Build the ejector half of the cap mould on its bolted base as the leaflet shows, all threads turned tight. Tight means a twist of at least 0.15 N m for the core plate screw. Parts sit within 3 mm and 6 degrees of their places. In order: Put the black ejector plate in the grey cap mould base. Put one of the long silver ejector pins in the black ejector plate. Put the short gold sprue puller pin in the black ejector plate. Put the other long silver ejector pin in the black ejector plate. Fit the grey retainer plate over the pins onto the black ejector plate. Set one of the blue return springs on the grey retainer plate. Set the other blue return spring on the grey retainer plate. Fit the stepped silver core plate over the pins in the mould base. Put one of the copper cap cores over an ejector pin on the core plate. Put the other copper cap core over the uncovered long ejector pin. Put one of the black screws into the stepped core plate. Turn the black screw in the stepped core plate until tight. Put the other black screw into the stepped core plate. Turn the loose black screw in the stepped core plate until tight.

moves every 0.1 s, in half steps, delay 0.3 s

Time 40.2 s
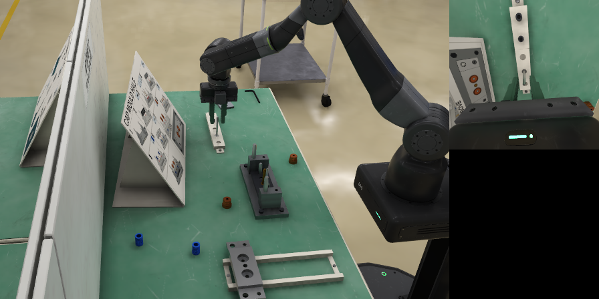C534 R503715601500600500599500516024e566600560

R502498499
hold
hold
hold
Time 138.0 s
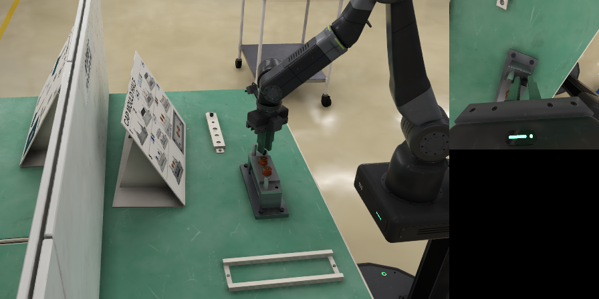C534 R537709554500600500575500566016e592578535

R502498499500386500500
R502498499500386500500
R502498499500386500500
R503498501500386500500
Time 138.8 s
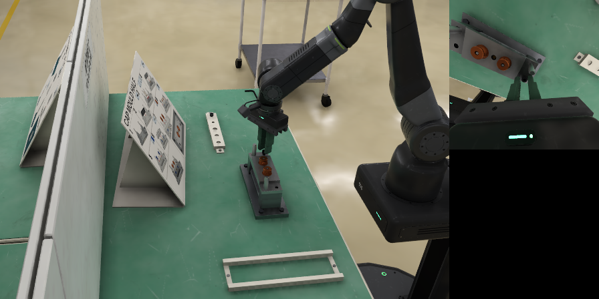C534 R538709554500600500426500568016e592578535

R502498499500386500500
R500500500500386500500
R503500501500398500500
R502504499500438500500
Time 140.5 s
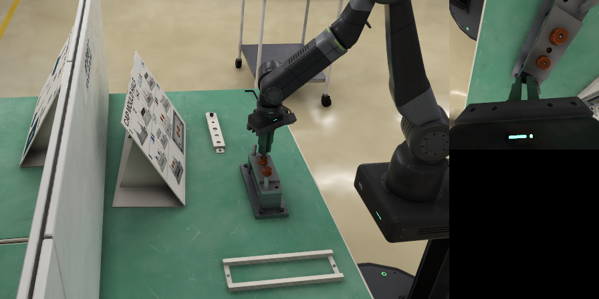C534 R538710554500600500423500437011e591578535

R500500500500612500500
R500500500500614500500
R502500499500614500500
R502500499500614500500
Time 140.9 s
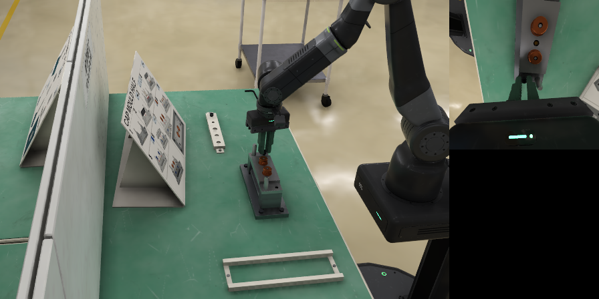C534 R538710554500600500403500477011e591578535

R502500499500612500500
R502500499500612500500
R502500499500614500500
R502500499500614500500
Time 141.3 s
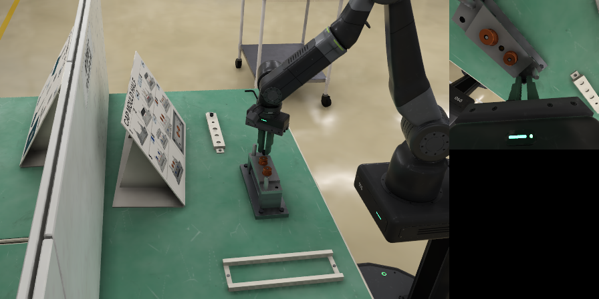C534 R538710554500600500418500557011e591578535

R502500499500614500500
R502500499500614500500
R501500497500614500500
R501500497500614500500
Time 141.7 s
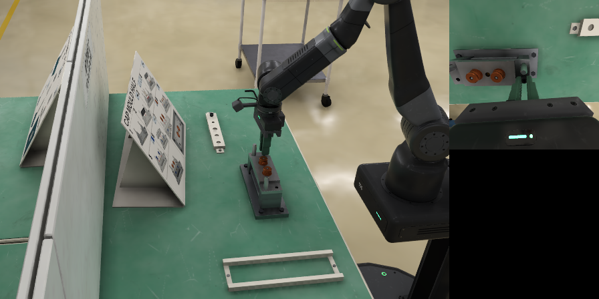C534 R537710555500600500487500599011e591578535

R501500497500614500500
R501500497500612500500
R501500497500612500500
R501500497501614502500
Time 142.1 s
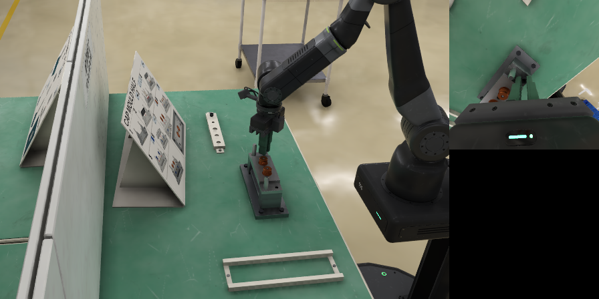C534 R538710555500600500565500576011e590578535

R501500497501614502500
R501500497500584500500
R501500497498540501500
hold
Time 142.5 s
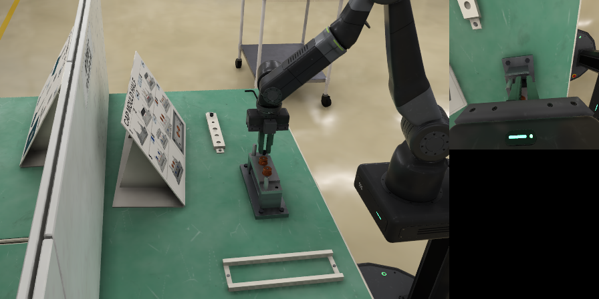C534 R538710555500600500600500502011e591578535

hold
R501500497500498500510
R501500497500498500505
hold
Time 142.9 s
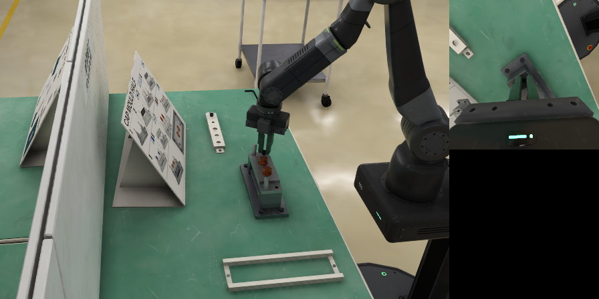C534 R538710555500600500593500464011e591578535

hold
R501498497
R500492500
R500490500500490500500
R502492499500450500500
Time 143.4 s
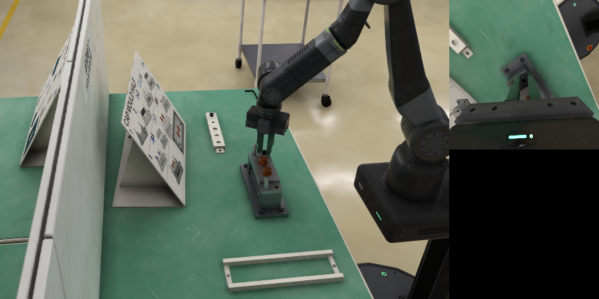C534 R538711554500600500593500464016e590578535

R502496499500408500500
R503498501500390500500
R503500501500386500500
R502500499500386500500
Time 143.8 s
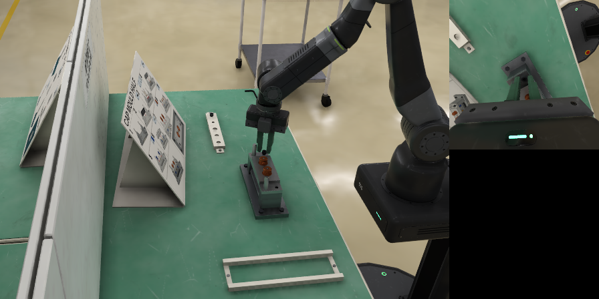C534 R537709554500600500598500479016e591578535

R502500499500386500500
R502498499500386500500
R502498499500386500500
R502498499500388500500
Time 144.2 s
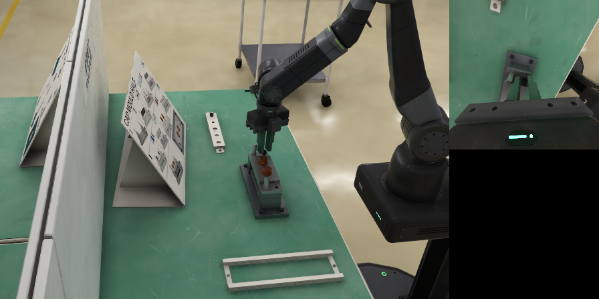C534 R537709554500600500582500558016e592578535

R502500499500388500500
R502500499500386500500
R502498499500386500500
R502498499500386500500
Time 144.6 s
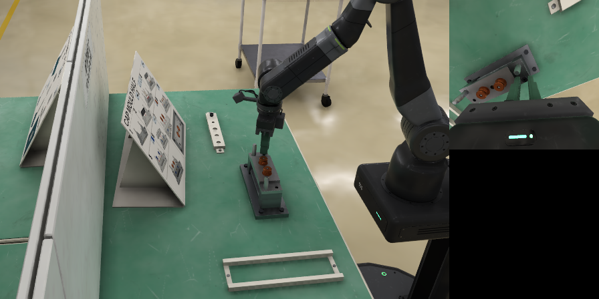C534 R537709554500600500512500599016e592578535

R502498499500386500500
R500500500500386500500
R500500500501386502500
R503500501501388502500
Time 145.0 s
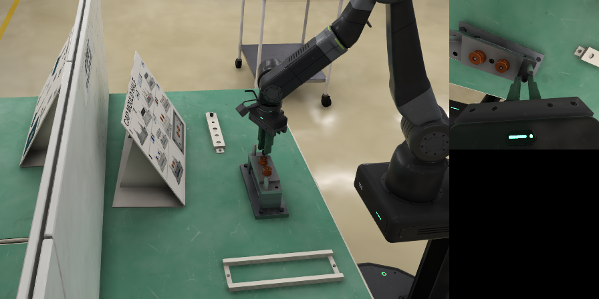C534 R538709554500600500434500575016e592578535

R504498500500388500500
R502498499500386500500
R500500500500396500500
R502504499500438500500
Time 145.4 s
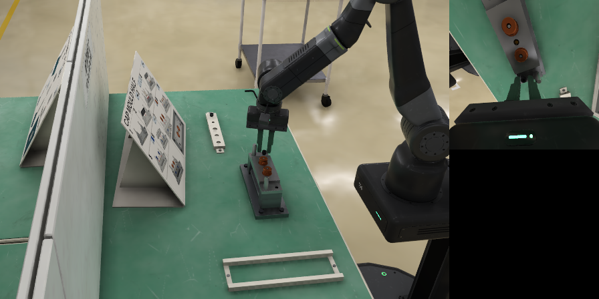C534 R537709554500600500400500501016e591578535

R502508499500478500500
hold
hold
R502498499501500502484
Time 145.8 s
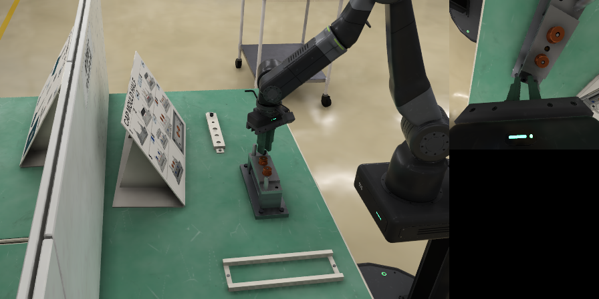C534 R537710554500600500422500438016e591578535

hold
hold
hold
hold
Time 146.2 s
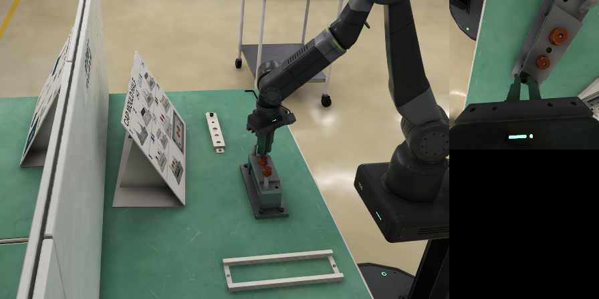C534 R537711554500600500423500436016e591578535

hold
R500500500500502500500
R500500500500530500500
R500500500500574500500
R500500500500604500500
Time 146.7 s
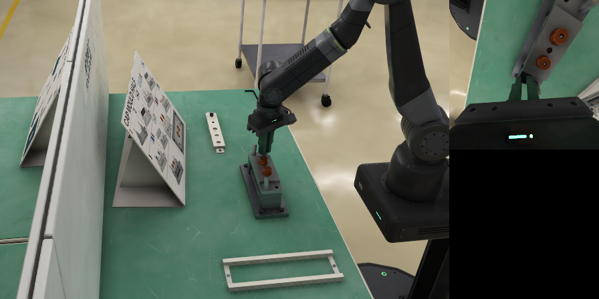C534 R538710554500600500423500436011e591578535

R500500500500612500500
R500500500500614500500
R502500499500614500500
R502500499501614502500
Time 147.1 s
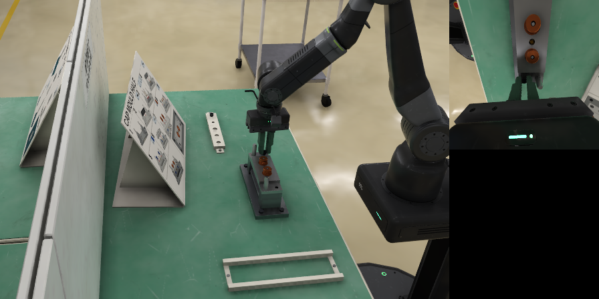C534 R538711554500600500403500477011e590578535

R502500499500612500500
R502500499500612500500
R502500499500614500500
R502500499500614500500
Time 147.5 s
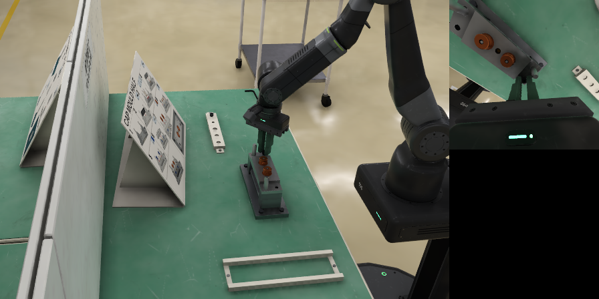C534 R538711554500600500424500565011e591578535

R502500499500614500500
R502500499500614500500
R502500499500614500500
R501500497500614500500
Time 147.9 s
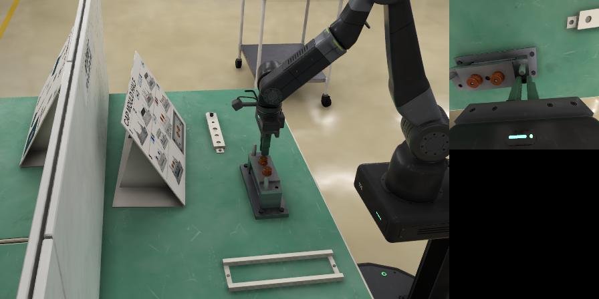C534 R537711555500600500498500600011e590578535

R501500497501614502500
R501500497501612502500
R501500497498612501500
R501500497498614501500
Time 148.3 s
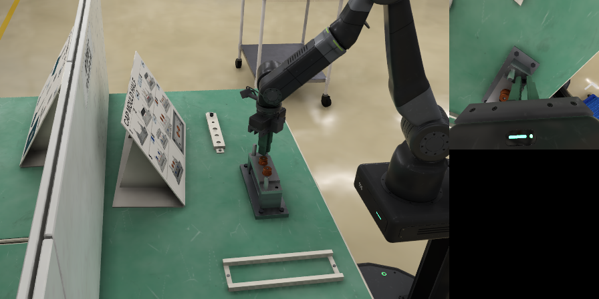C534 R538711555500600500573499568011e590578535

R501500497500614500500
R501500497500584500500
R501500497501540502500
hold
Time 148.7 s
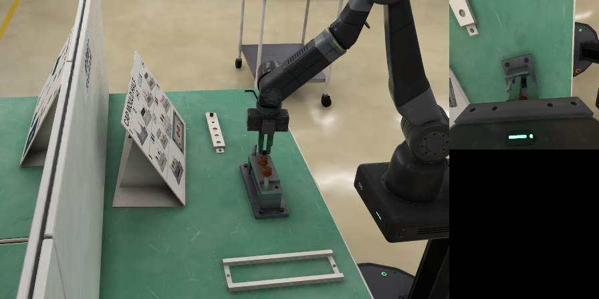C534 R538711555500600500600500492011e590578535

hold
R502498499500500500500
hold
hold
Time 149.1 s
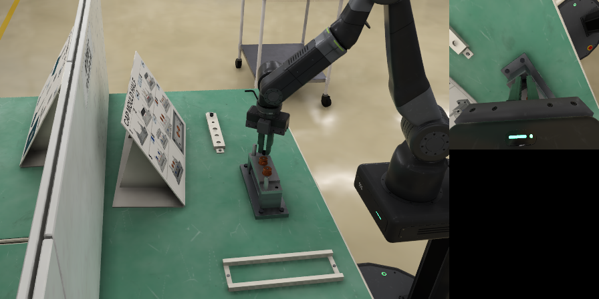C534 R538711555500600501593500464011e590578535

hold
hold
R502498499500500500510
R502498499500500500505
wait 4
R502498499
R501494497500498500500
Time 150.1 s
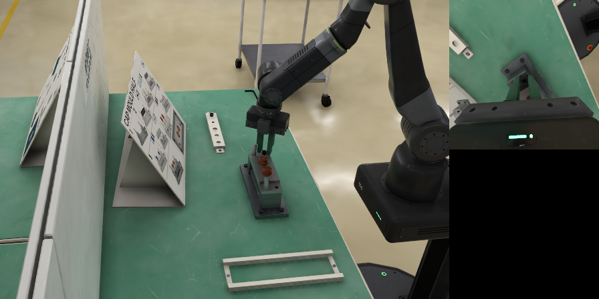C534 R538711555500600501593500464016e590578535

R501492497498478501500
R500494500498434501500
R500496500500400500500
R502498499500388500500
R502500499500388500500
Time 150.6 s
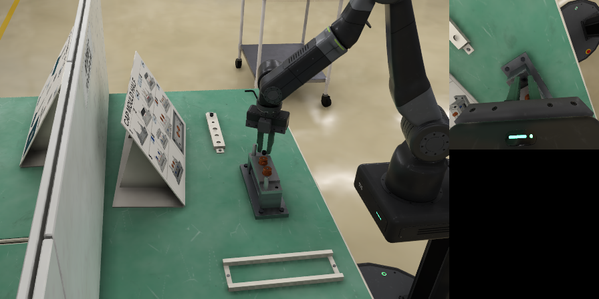C534 R538710554500600500597500476016e591578535

R502500499500388500500
R502498499500386500500
R502498499500386500500
R502500499500386500500
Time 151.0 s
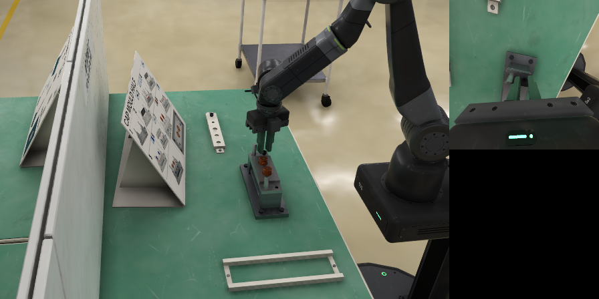C534 R537710554500600500589500545016e591578535

R502500499500386500500
R502498499500386500500
R503498501500386500500
R503498501501386502500
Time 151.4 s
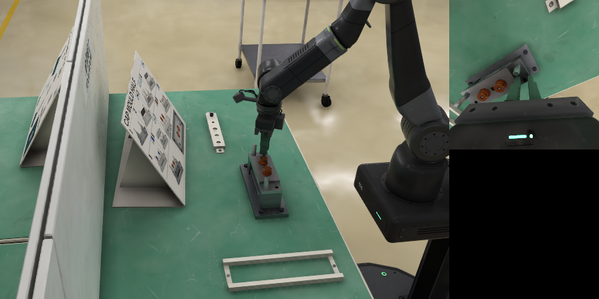C534 R537710554500600500516500599016e591578535

R502500499501388502500
R502500499500388500500
R502500499502386499500
R502498499500386500500
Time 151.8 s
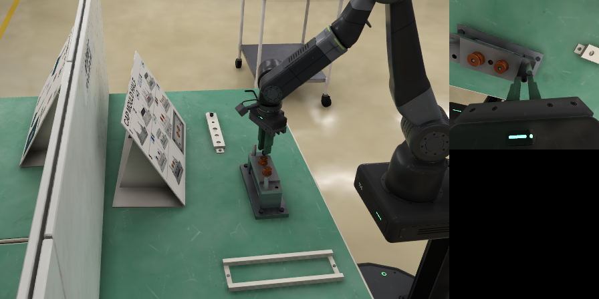C534 R538709555500600500445500584016e591578535

R502498499500386500500
R500498500500386500500
R502498499500386500500
R502502499500408500500
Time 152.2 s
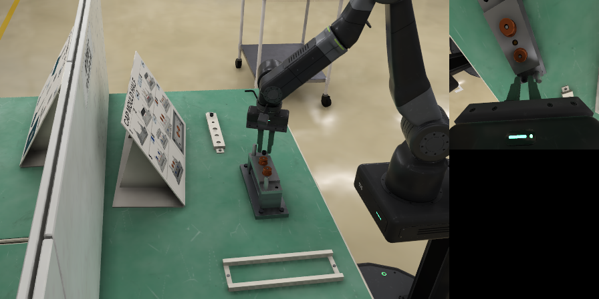C534 R538710554500600500400500505016e591578535

R502506499501452502500
R502508499
hold
R503500501500500500500
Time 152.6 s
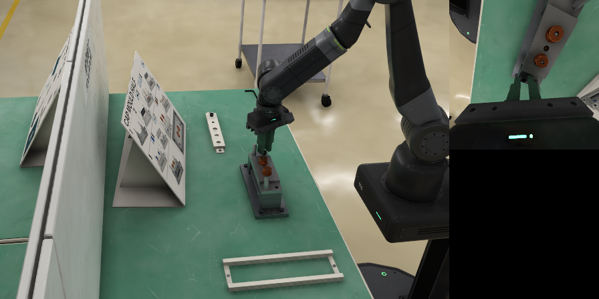C534 R537710554500600500421500438016e591578535

hold
R500498500500500500484
hold
hold
hold
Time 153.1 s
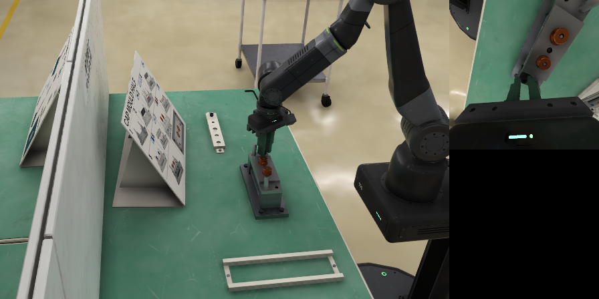C534 R538711554500600500423500436016e590578535

hold
hold
R501500497500522500500
R501500497500566500500
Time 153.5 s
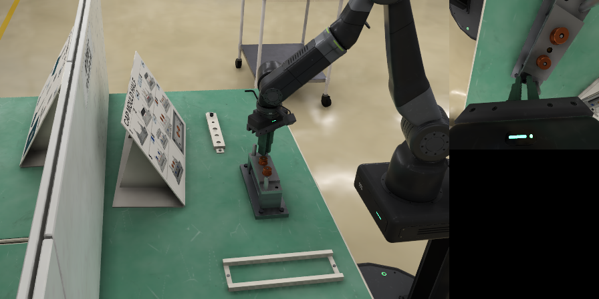C534 R538711555500600500423500437011e590578535

R501500497498600501500
R501500497498612501500
R501500497500614500500
R501500497500614500500
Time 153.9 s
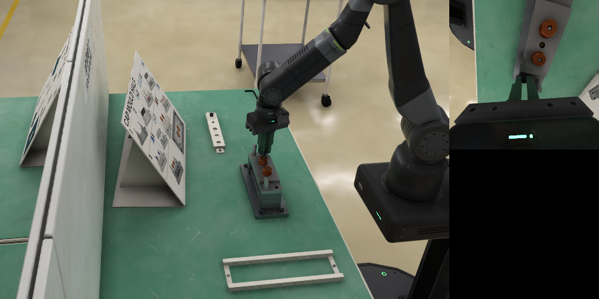C534 R538711555500600500407500463011e590578535

R501500497500614500500
R501500497500616500500
R501500497500616500500
R501500497501614502500
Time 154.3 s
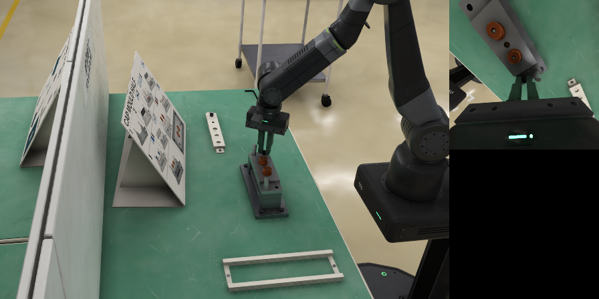C534 R538711555500600500410500544011e590578535

R501500497501614502500
R501500497498614501500
R501500497498616501500
R501500497500616500500
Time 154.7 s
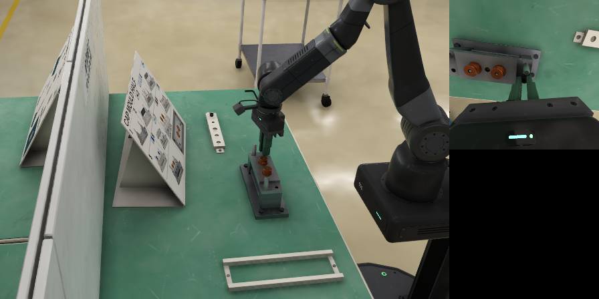C534 R538711555500600501472499596011e590578535

R501500497500614500500
R501500497498614501500
R501500497499614503500
R501500497501614502500
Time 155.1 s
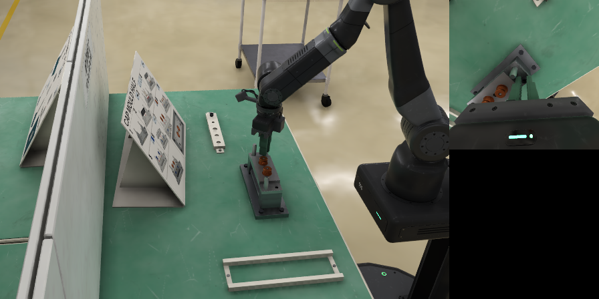C534 R538711555500600500553499585011e590578535

R501500497500614500500
R501500497498614501500
R501500497498592501500
R501500497500548500500
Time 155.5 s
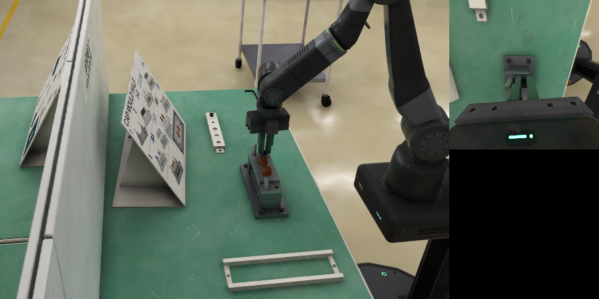C534 R538711555500600501599500517011e590578535

R501500497500514500500
hold
hold
R501500497498500501510
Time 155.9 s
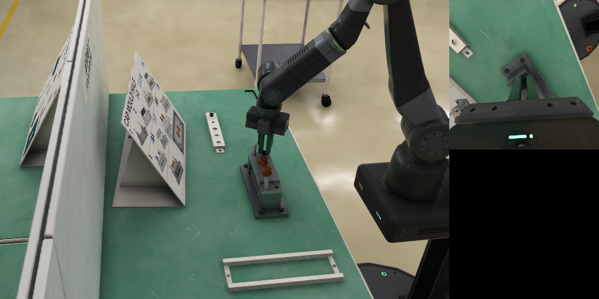C534 R538711555500600500594500465011e590578535

R501500497498500501505
hold
R501500497500498500500
R497500499
hold
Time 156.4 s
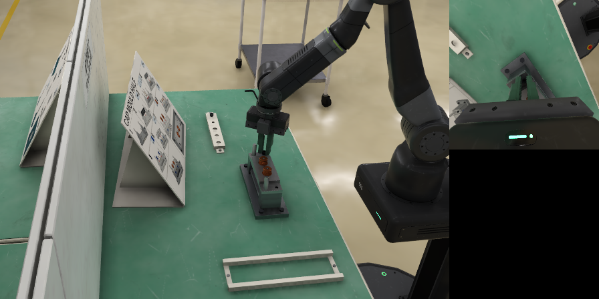C534 R538711555500600500593500464011e590578535

R500496500
R500492500
R500490500500478500500
R502492499500434500500
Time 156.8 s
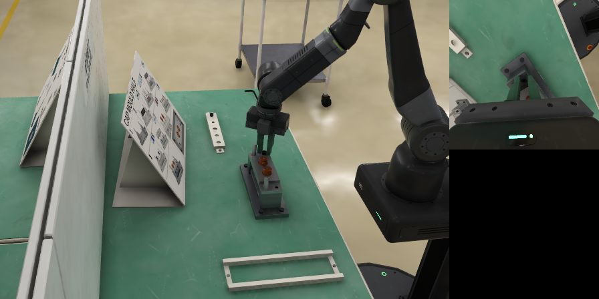C534 R538711554500600500593500464015e590578535

R502496499500400500500
R502498499500388500500
R502500499500388500500
R502500499500388500500
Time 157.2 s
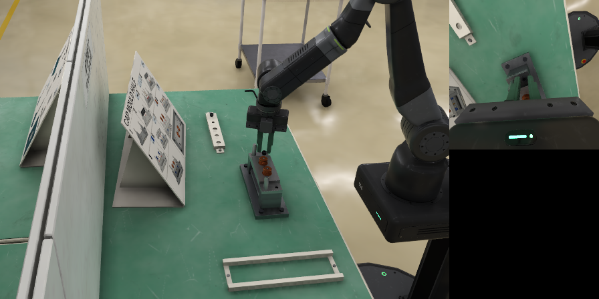C534 R537709554500600500600500495016e591578535

R503500501500386500500
R503498501500386500500
R502498499500386500500
R502498499500386500500
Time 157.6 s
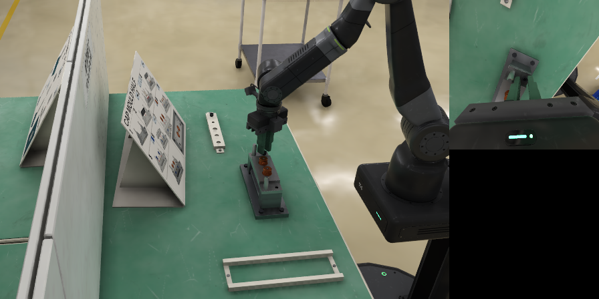C534 R537710554500600500571500570016e591578535

R502500499500386500500
R502500499500386500500
R502500499500388500500
R502498499500388500500
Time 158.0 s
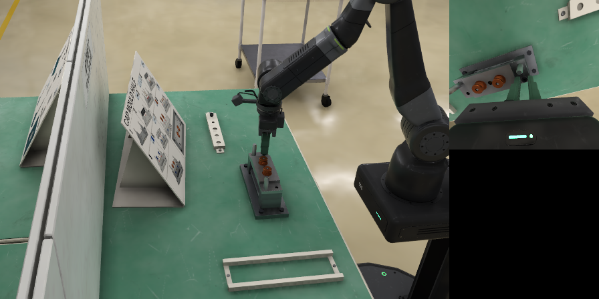C534 R537709554500600500495500600016e591578535

R502498499500386500500
R502498499501386502500
R502500499501386502500
R502498499500386500500
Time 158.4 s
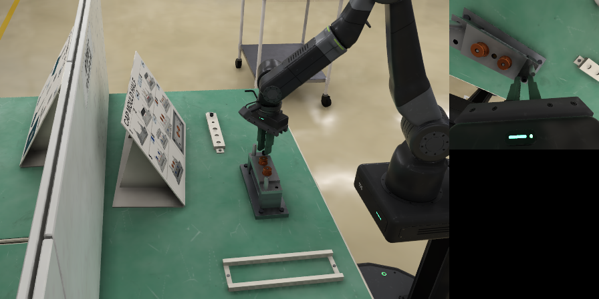C534 R537710554500600500423500563016e591578535

R502498499500386500500
R503498501500388500500
R503502501500408500500
R500508500500450500500
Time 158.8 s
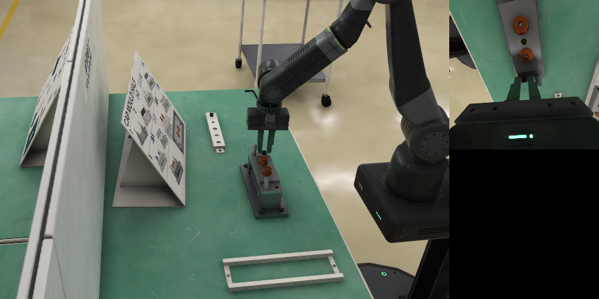C534 R537709554500600500401500484016e591578535

R500510500
hold
hold
R502500499500502500484
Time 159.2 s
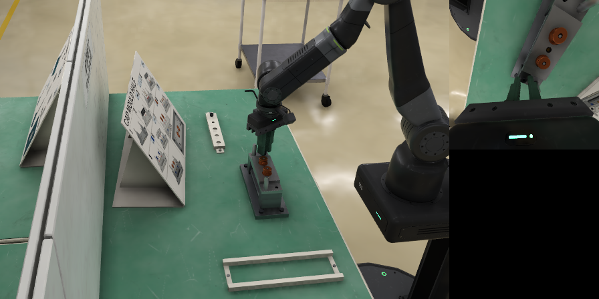C534 R537711554500600500423500436016e591578535

hold
hold
hold
hold
hold
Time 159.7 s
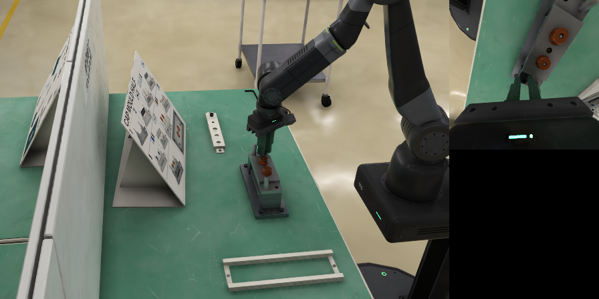C534 R538711554500600500423500437016e590578535

R500500500501504502500
R500500500501542502500
R500500500500586500500
R500500500500608500500
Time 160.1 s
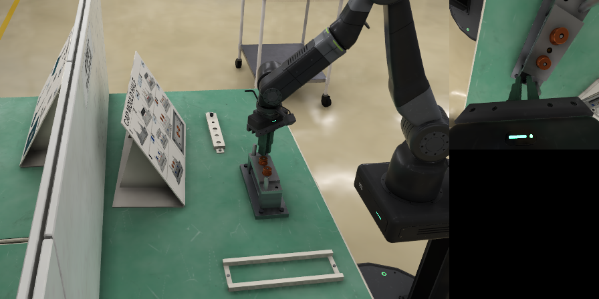C534 R538711554500600500422500437011e590578535

R500500500500612500500
R500500500500612500500
R500500500500614500500
R502500499500614500500
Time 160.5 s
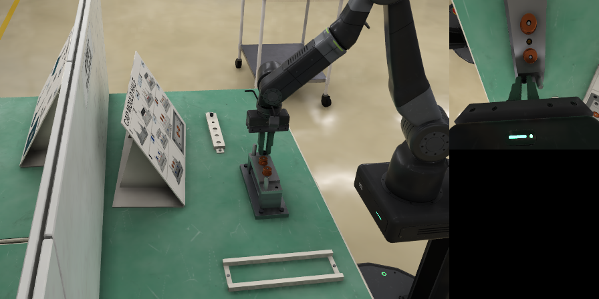C534 R538711554500600500401500483011e590578535

R502500499500614500500
R502500499500614500500
R502500499500614500500
R502500499500614500500
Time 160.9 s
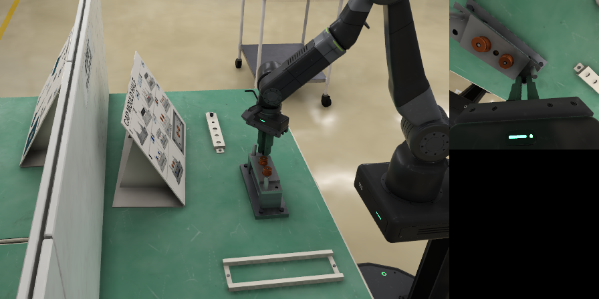C534 R537711554500600500429500570011e590578535

R502500499500614500500
R502500499500612500500
R502500499500612500500
R501500497500614500500
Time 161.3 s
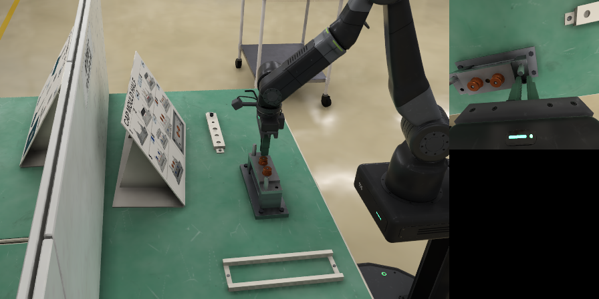C534 R537711555500600500505500600011e590578536

R501500497500614500500
R501500497500614500500
R501500497500614500500
R501500497500614500500
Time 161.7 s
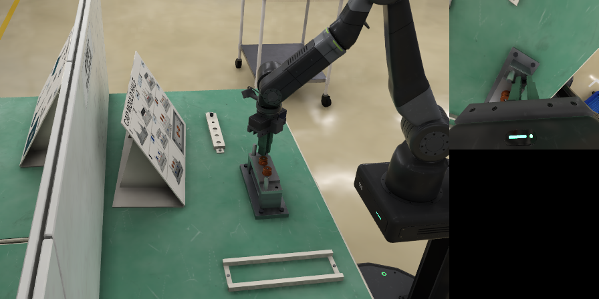C534 R538711555500600500577500564011e590579535

R501500497500608500500
R501500497501572502500
hold
hold
